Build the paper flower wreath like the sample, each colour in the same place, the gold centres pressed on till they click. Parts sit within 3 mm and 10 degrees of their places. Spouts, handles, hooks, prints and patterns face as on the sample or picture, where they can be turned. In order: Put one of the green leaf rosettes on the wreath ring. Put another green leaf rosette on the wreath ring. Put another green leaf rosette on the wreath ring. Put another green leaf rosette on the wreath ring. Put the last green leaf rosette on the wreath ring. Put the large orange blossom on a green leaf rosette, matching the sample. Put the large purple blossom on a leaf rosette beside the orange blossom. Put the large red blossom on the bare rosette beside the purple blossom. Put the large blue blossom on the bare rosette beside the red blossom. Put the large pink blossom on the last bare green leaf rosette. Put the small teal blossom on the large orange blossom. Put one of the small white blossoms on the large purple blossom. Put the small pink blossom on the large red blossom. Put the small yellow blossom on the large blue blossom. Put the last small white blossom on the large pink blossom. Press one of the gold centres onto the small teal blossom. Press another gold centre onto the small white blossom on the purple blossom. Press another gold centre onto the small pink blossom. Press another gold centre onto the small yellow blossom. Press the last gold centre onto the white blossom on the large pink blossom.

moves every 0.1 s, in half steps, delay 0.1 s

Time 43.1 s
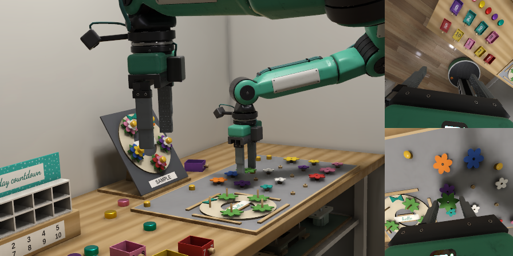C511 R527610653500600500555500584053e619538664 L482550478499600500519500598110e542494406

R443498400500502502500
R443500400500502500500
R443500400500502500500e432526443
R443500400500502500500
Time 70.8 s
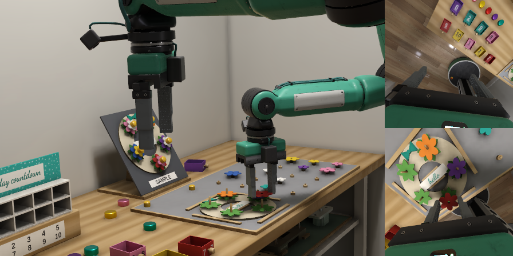C511 R535611604500600500590500544044e625551628 L482550478499600500519500598110e542494406

R503500505
hold
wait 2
R502502500e497500505
R502504500502502502500e497500505
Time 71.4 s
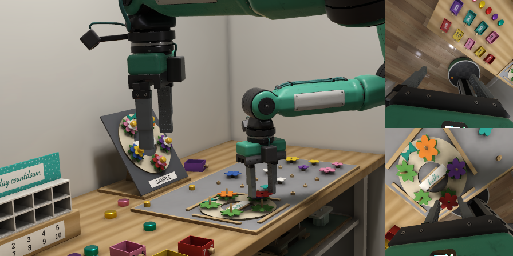C511 R535612604500600500590500544044e625551629 L482550478499600500519500598110e542494406

R502508502e498500502
R502512500
R502516500
R502518500
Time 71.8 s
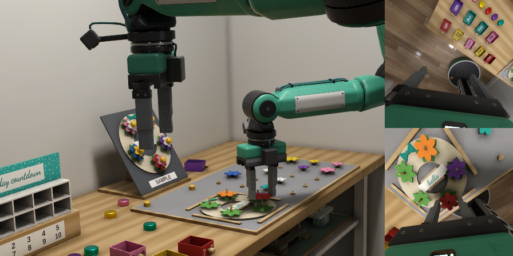C511 R535614604499600500590500544044e625551629 L482550478499600500519500598110e542494406

R502518502
R502516502
R502512500
R502508500
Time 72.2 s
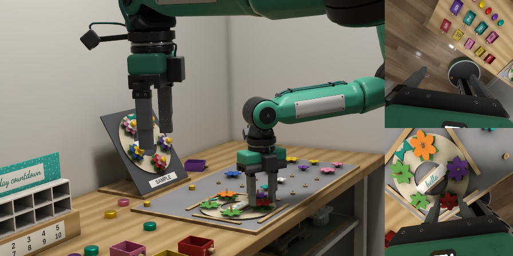C511 R535618604499600500590500544044e625551628 L482550478499600500519500598110e542494406

hold
R502500502
hold
hold
R502500500500500500510
